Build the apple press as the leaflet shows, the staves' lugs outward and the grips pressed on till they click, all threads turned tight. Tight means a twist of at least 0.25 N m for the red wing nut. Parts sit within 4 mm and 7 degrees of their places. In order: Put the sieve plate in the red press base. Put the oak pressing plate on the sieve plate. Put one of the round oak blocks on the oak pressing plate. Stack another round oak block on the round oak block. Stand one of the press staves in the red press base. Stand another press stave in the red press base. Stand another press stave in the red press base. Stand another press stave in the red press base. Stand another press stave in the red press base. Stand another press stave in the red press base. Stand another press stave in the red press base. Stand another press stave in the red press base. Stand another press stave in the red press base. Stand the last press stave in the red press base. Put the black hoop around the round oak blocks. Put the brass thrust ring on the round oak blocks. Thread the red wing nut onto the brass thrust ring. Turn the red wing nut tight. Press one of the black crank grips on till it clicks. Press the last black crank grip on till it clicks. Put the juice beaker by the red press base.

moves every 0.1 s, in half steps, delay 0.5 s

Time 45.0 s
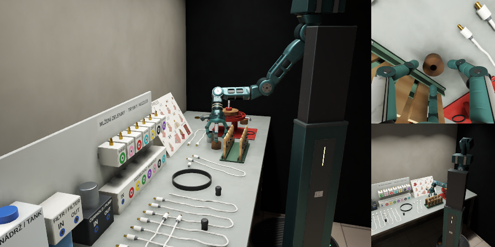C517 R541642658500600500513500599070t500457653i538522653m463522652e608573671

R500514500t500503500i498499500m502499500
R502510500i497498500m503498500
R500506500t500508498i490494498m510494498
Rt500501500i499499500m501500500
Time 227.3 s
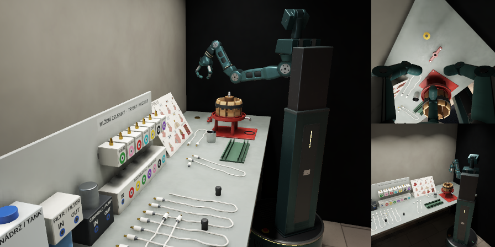C517 R536581804500600500598500481048t500467636i528516636m472516636e588574776

R477626528500506500500
R477630528500506500500
R477630526502506502500
R477628526502506502500
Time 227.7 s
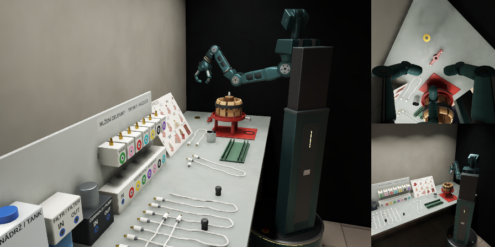C517 R534595807501600500598499479048t500467636i528516636m472516636e591583775

R480624524502508502500
R484612521502508502500
R486596517502506502500
R491562511502504502500
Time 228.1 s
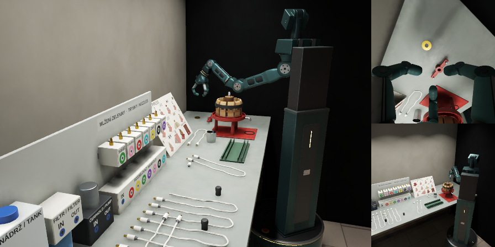C517 R529621812501600499597499475048t500467636i528516636m472516636e594592774

R496534504
R500516500
R500510498
hold
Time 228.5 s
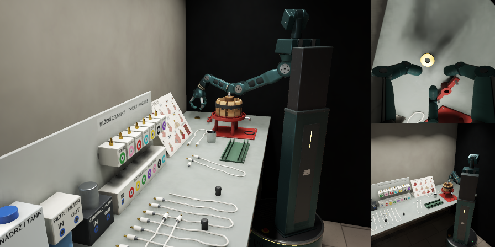C517 R525646817501600499596499471048t500467636i528516636m472516636e595593773

hold
hold
R500500500
R498496500500502500500
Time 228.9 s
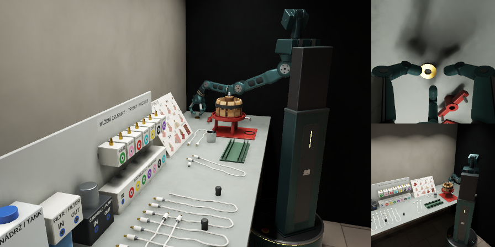C517 R524653818500600500595500469048t500467636i528516636m472516636e595593774

R486474495500512502500
R471448485497520506500
R467422469497512506500
R473408453500498502500
R480398438500486500500
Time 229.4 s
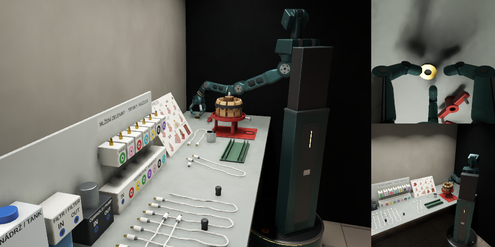C517 R524653818500600500595500469048t500467636i528516636m472516636e595593773

R485394428500480498500
R489392425500476496500
R494390421500476496500
R496390419500476496500
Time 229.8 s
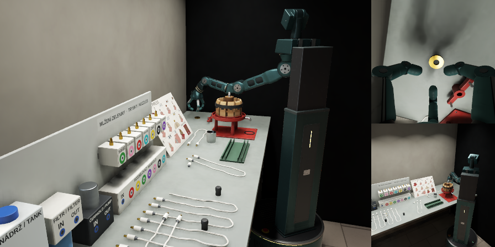C517 R518639812497600499593503462048t500467636i528516636m472516636e592592770

R498390417500478496500
R500390416500480496500
R502392416500480498500
R504394416500480498500
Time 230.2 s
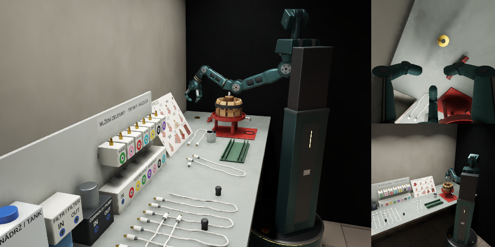C517 R516617797498600500597502477048t500467636i528516636m472516636e587588765

R504396418500482498500
R504400422498482498500
R505408426498482500500
R504424438498486500500
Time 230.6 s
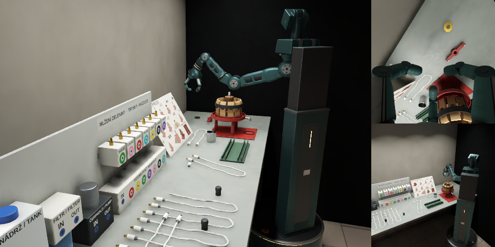C517 R516592778500600501600500493048t500467636i528516636m472516636e581579759

R503440450498488500500
R501464472
hold
R500500502500500500500
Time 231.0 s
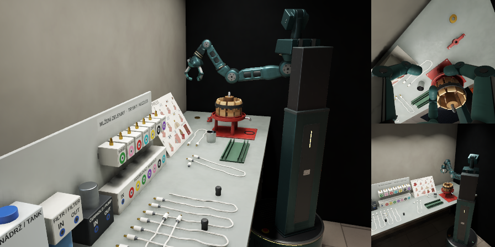C517 R517574763500600501600500505048t500467636i528516636m472516636e575567752

hold
hold
B493500505
B481500515
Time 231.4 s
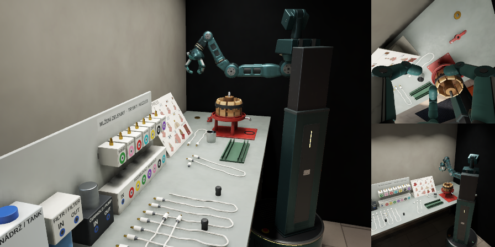C517 R517566756500600500599500510048t500467636i528516636m472516636e574560749

B467499527
R504496484 B455498537
B445498544
B438497548
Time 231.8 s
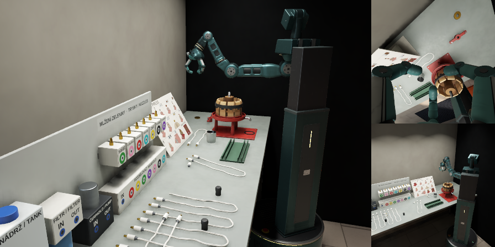C517 R517566756500600500599500510048t500467636i528516636m472516636e574560748

R502498498 B434497552
B433497553
B436497551
B441497548
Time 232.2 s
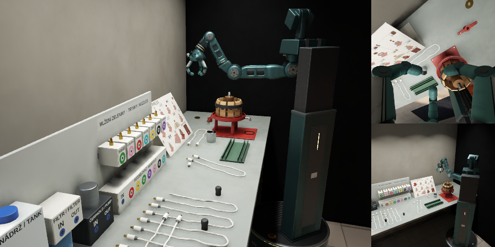C517 R521566720500600500598500521048t500467636i528516636m472516636e577560723

B449498541
B460498531
R498502510 B472499521
R497502512 B486499510
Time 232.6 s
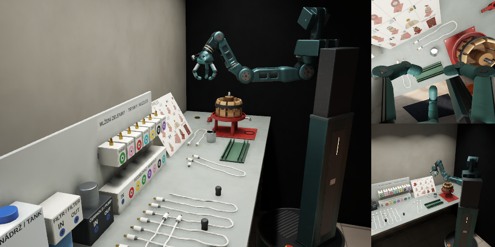C517 R530566679500600500594500534048t500467636i528516636m472516636e587560686

B500500501
R496502509 B515500500
B528500501
B540500501
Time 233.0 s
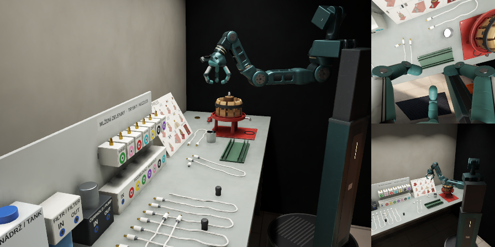C517 R541565648500600501590500544048t500467636i528516636m472516636e596560661

B549500502
B557500501
B564500501
B568500501
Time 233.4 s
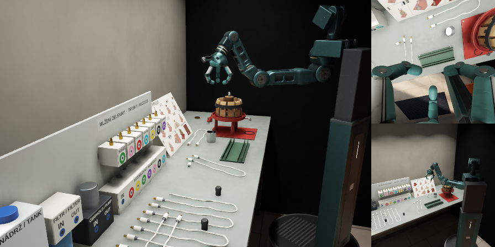C517 R539565653500600500590500543048t500467636i528516636m472516636e594561665

B568500500
B566500500
B562500499
B554500500
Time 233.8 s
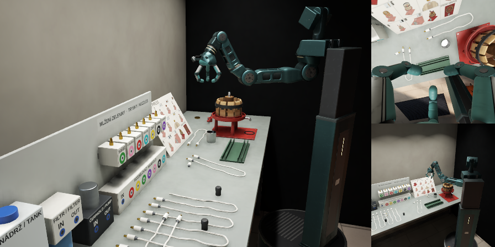C517 R524566670500600500590500543048t500467636i528516636m472516636e579561683

B544500499
B533500500
B521500500
hold
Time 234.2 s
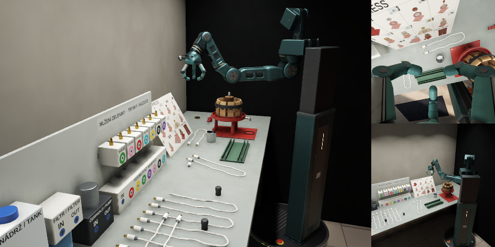C517 R506566692500600500590500543048t500467636i528516636m472516636e562561704

hold
hold
hold
hold
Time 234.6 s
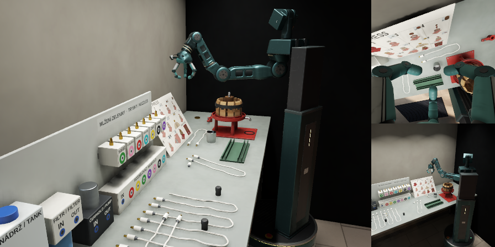C517 R496566704500600500590500543048t500467636i528516636m472516636e552560715

hold
hold
hold
R503500504
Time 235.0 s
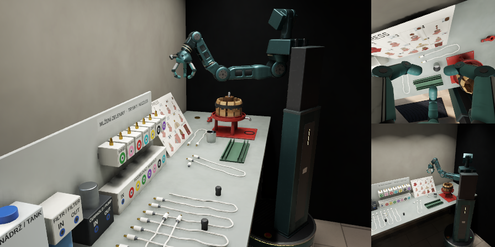C517 R497566702500600500590500544048t500467636i528516636m472516636e552560715

R501512531500506500500
R498528564499510497500
R500542593498516495500
R503550610496516494500
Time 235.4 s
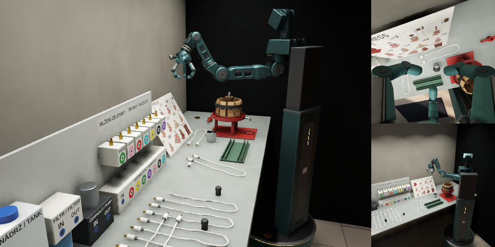C517 R497566703500600500590500543048t500467636i528516636m472516636e552561715

R509554620496514494500
R514556624496508494500
R518560624496504494500
R518562624494504495500
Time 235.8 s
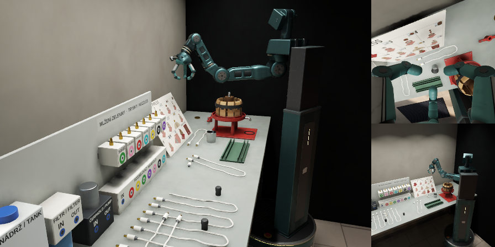C517 R497571714502600499593498537048t500467636i528516636m472516636e552565722

R521566623494506495500
R523568619494510495500
R525570619495516496500
R524572616495520497500
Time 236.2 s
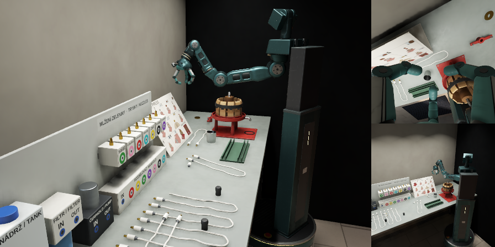C517 R499582739506600496595495531048t500467636i528516636m472516636e555574739

R526580612496522498500
R525584610499522502500
R523588604503524504500
R523592600505528503500
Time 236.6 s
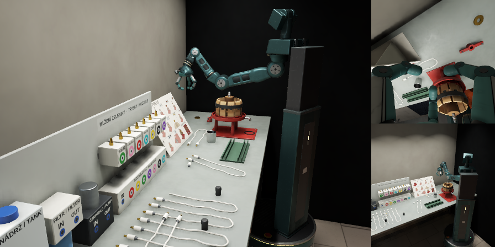C517 R504596764509599491597493524048t500467636i528516636m472516636e562581755

R526596594507534503500
R527600591509540504500
R531602584511542505500
R533602574513538504500
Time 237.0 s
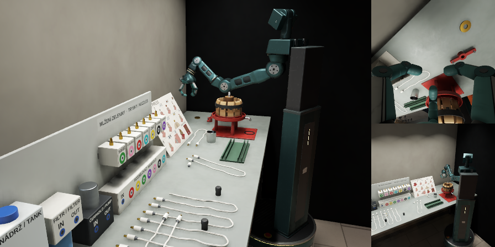C517 R509613786507599488599494509048t500467636i528516636m472516636e570589765

R535594557513526504500
R534584541513512502500
R523558522509504500500
R509534509
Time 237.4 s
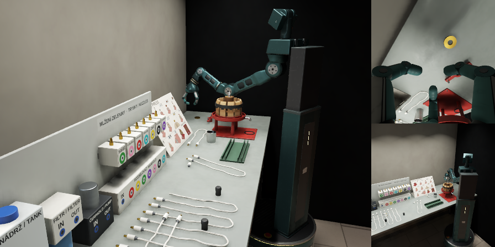C517 R514634805502600492598496482048t500467636i528516636m472516636e579599769

R499516502502500501500
R498510499
hold
hold
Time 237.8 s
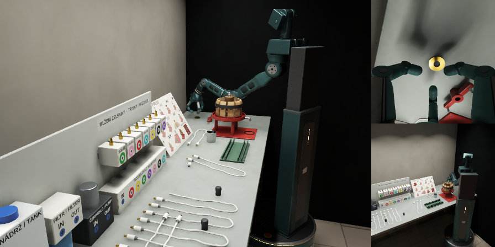C517 R521651815500600499595499470048t500467636i528516636m472516636e586608768

hold
R504512502
R506526505
R506528505
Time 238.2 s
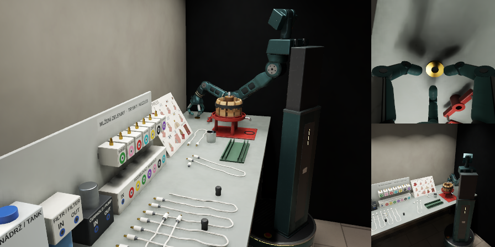C517 R521653815500600500595500470048t500467636i528516636m472516636e587609768

R503520504
R502514501
R500510500
R498506499
R498504499
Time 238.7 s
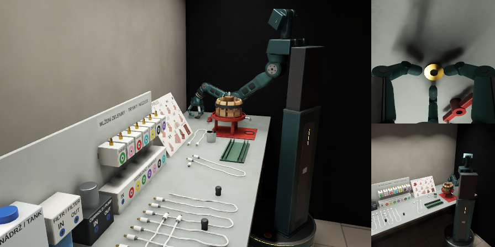C517 R521657816500600500595500470048t500467636i528516636m472516636e587610768

hold
R500504500
hold
hold
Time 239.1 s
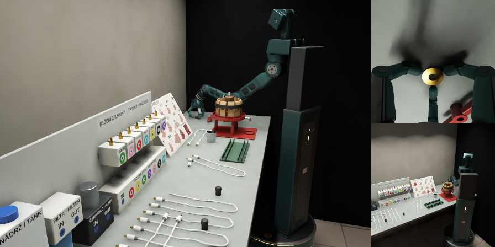C517 R521659816500600500595500470048t500467636i528516636m472516636e588610767

Rt500505500i496498500m504497500
hold
Ri496498500
Rt500505500i496498500m504498500
Ri500500501m504498500
Rt500499500m500500501
Rt500501498i496498498m503498498
Rt500504497i492496496m506497496
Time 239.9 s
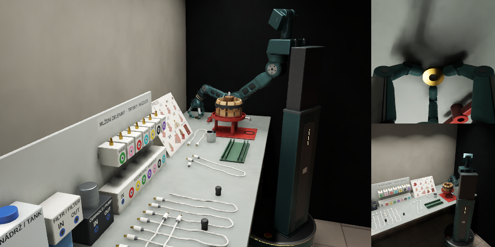C517 R521659816500600500595500470041t500471636i525514636m475514636e588610767

Rt500506497i491495495m508495495
hold
hold
Rm507496497
hold
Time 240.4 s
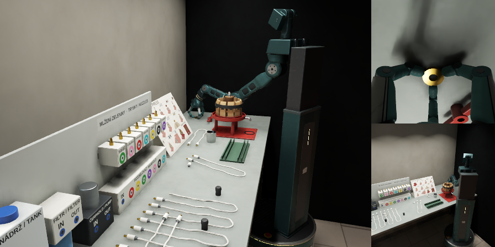C517 R521659816500600500595500470037t500473636i523513636m477513636e588610767

hold
R500496500
R500488500
R500476500
R501466498
R513454486498490499500
R526442473498480499500
R541434460496472500500
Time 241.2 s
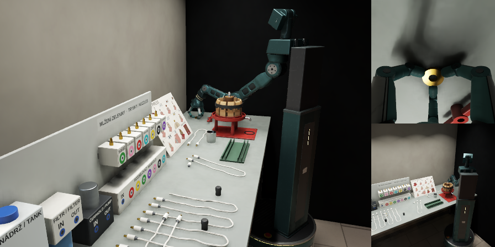C517 R522659816500600500595500470036t500473636i523513635m478513635e588610767

R550428451496470500500
R556426443496470498500
R558426439496476498500
R556432438
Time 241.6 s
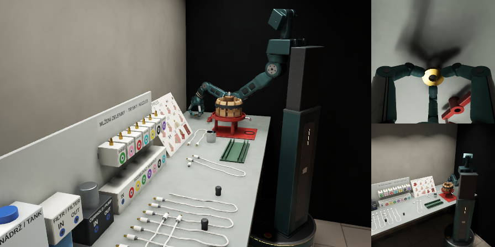C517 R524650813500600499597500476036t500473636i523513635m478513635e589611767

R554438439500500500500
R546450445503514499500
R537462456503524499500
R520480472501520498500
